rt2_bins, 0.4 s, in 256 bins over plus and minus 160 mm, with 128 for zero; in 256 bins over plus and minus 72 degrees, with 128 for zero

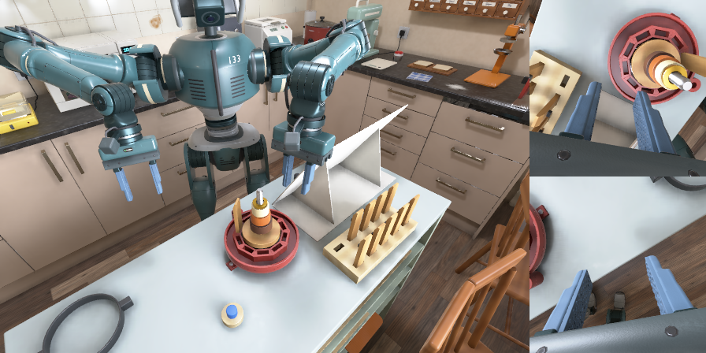R 484 -198 203, 30 6 -95, 18 -98 0, 55. L 579 138 247, 9 -10 -99, -71 -71 1, 34. Base. Camera 996 3 617, -77 13 -63, 18 98 -2

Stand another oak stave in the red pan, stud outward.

0 128 128 128 128 128 128 127 165 196 94 123 123 111 177 128 128 128
